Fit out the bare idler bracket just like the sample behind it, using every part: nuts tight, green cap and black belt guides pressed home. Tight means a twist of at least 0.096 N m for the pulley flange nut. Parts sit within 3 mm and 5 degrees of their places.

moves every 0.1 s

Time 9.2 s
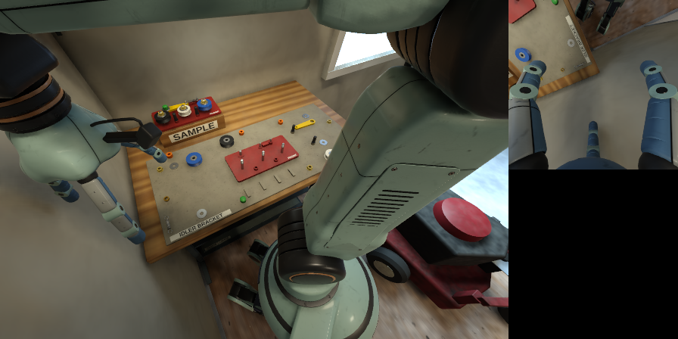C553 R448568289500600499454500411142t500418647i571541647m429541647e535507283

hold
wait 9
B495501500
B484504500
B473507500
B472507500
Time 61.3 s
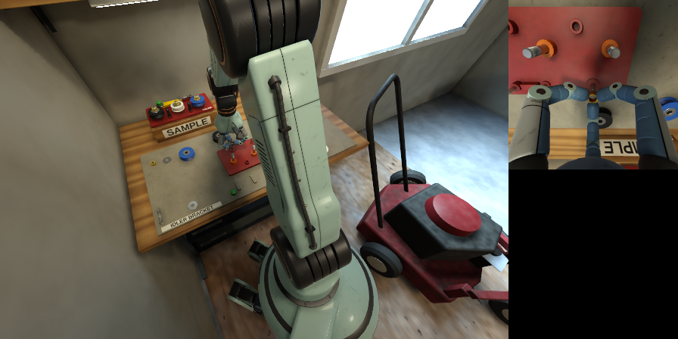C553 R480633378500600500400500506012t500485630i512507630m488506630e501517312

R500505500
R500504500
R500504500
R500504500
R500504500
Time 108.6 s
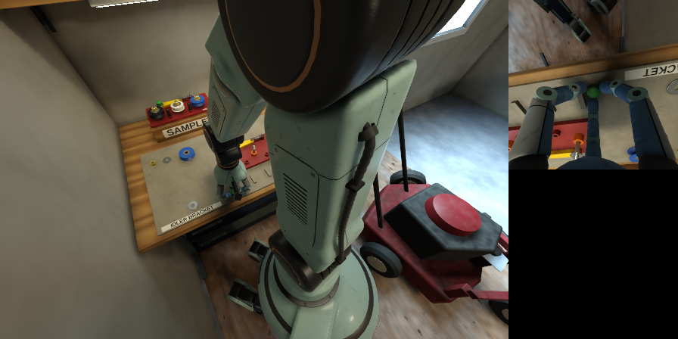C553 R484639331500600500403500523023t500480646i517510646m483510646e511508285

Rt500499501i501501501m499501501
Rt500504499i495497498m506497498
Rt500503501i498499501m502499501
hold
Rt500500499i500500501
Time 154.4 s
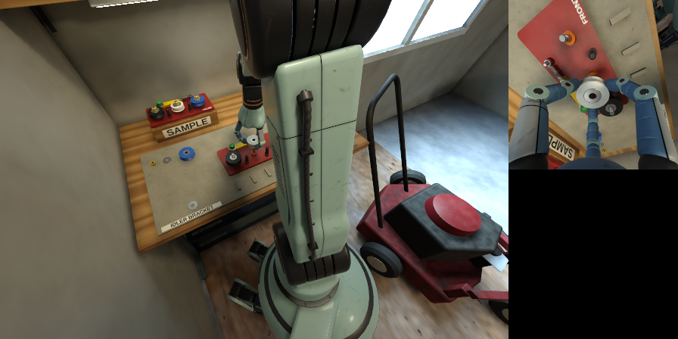C553 R501621371500600500445500416043t500470646i525515646m474514645e508510299

hold
hold
R500501500
R500503500
R501505499
R501505499
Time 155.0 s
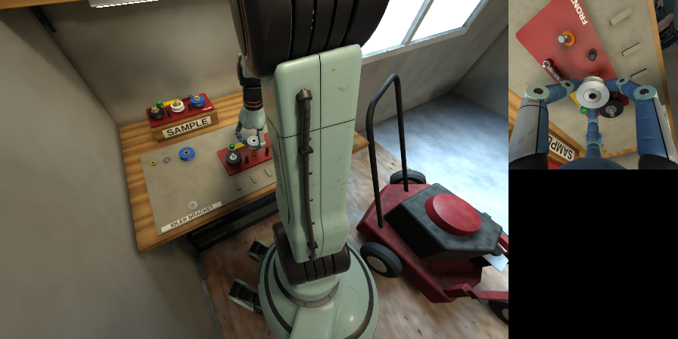C553 R501623371500600500445500416043t500470646i525515646m474514645e508511299

R500504500
R500504500
R500504500
R500504500
R500504500
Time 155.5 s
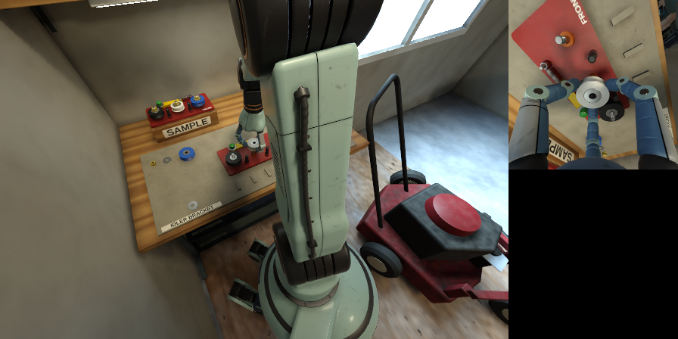C553 R501625371500600500445500416043t500470646i525515646m474514645e508511301

R500503500i476484487m525488489
R500502500
hold
hold
R500500500
R500505500
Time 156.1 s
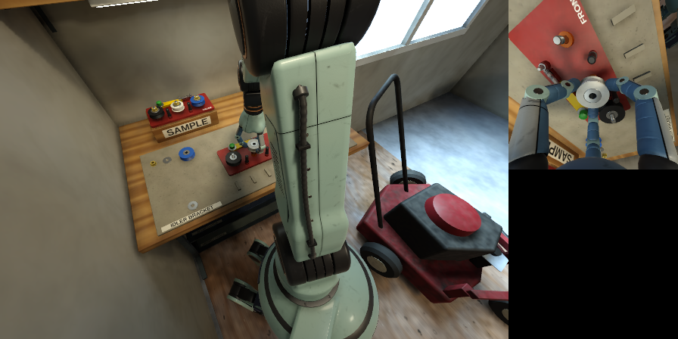C553 R501626371500600500445500416043t500470646i525515646m475515646e508511301

R500512500
R500514500
R500513500
R500510500
R500506500
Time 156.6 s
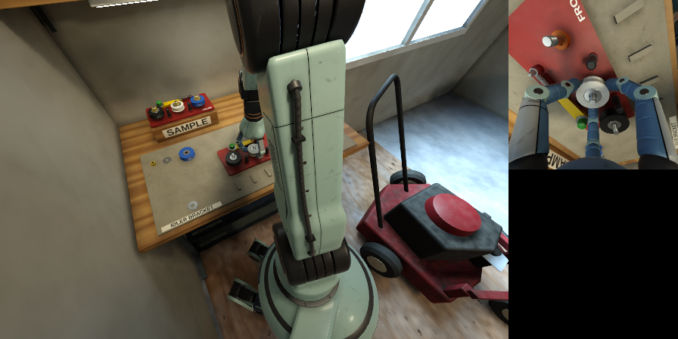C553 R501632371500600500445500416043t500470646i525515646m475515646e507513305

hold
R500501500
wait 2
Rt500510497i487492495m513493496
R500500500t500501500i499500500m501500500
Rt500498500i502501500m498501500
R500499500t500496500i503502500m497502500
R500496500
R500491500
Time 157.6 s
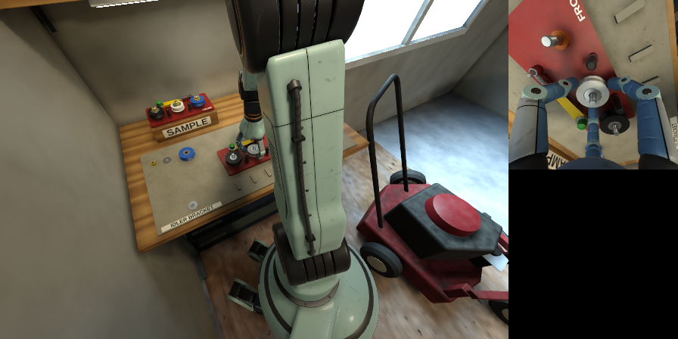C553 R501632371500600500445500416050t500466646i528516646m472516646e507512305

R497482500i502501500m498501500
R490474500t500495500i506503500m494504500
R474475500t500492500i508504500m492504500
R458482501m493504500
R448490502
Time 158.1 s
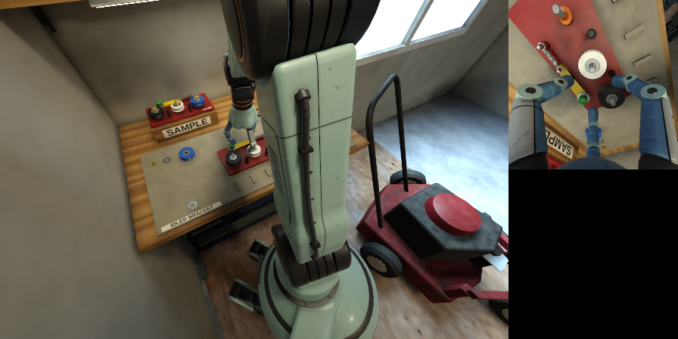C553 R493622371500600501445501416064t500459646i534520646m466520646e506511300

R446497502
R444500502
R445501502
R443501502
R445502502
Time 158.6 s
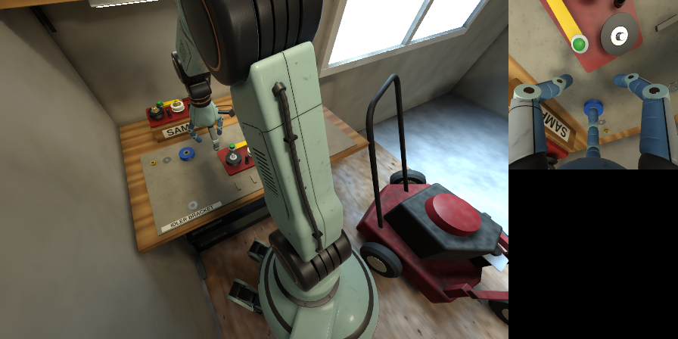C553 R464620372501600500445501416069t500457646i537521646m463521646e498516306

R445507501
R449513501
R462521501
R475527501
R489521501
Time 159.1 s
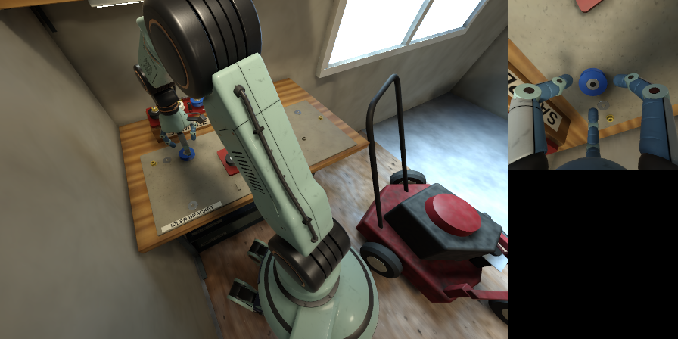C553 R438627373501600500445501416069t500457646i537521646m463521646e486524315

R497511501
R501504500
R501502500
hold
hold
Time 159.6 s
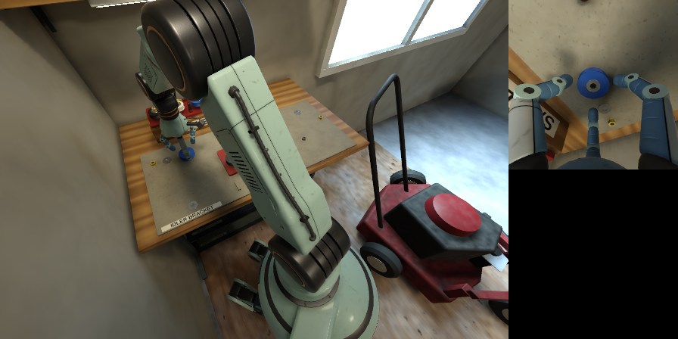C553 R437632373500600500445500416069t500457646i537521646m463521646e484526316

hold
R500504500
R500508500500500501500
R500511500
R501512501
R500511500
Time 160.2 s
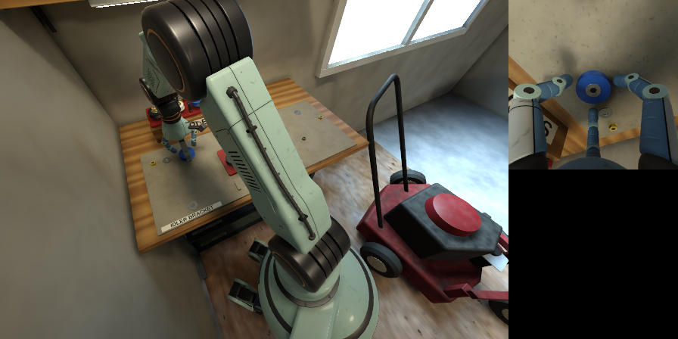C553 R437636374500600500445500416069t500457646i537521646m463521646e483527317

R500509500t500504500i497498500m503498500
R500506500t500505499i493496499m507496499
R500503500t500503500i497499500m503498500
Rt500507499i491495498m509495498
Rt500503501i497499501m503499501
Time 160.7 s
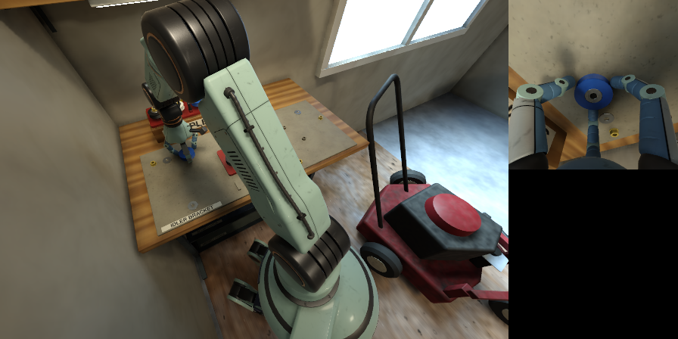C553 R437639374500600500445500416058t500462646i532518646m468518646e483528318

Rt500503501i497498501m503498501
Rt500502500i497498500m504498500
Rt500511497i486492495m515491495
Rt500519493i476486489m524486489
Rt500521492i474485488m525485488
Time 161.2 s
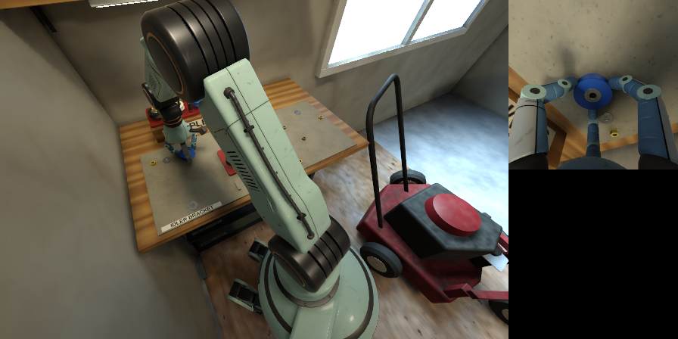C553 R437639374500600500445500416052t500465646i529516646m471517646e483528318

Rt500520493i475486489
hold
hold
R500496500
R501491500
R507484500
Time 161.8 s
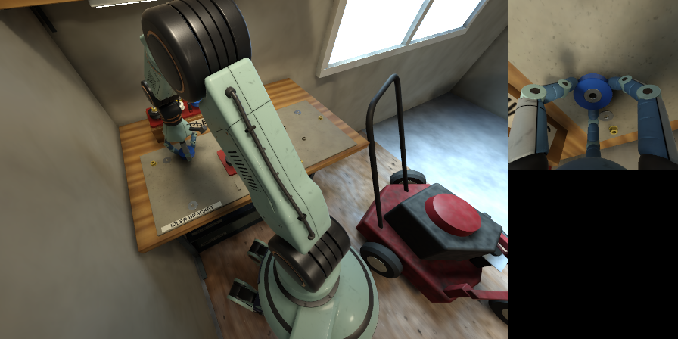C553 R437637373500600500445500416051t500466646i529516646m472517646e483527317

R514479501
R525477502
R536479504
R545483504
R549487504
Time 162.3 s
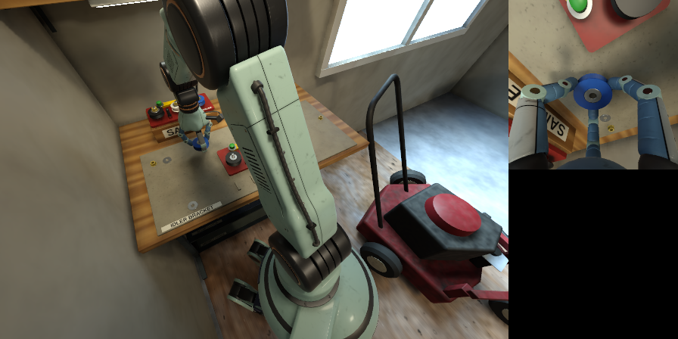C553 R455626375499600500445500416051t500466646i529516646m472517646e493520312

R550490505
R550491505
R550491505
R550490505
R550490505
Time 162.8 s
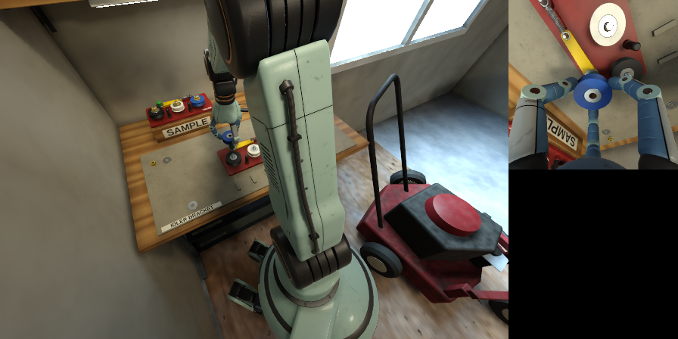C553 R482621377499600500445499416051t500466646i529516646m472517646e503514306

R550491505
R550491505
R551491505i475487489
R550493504
R549497504
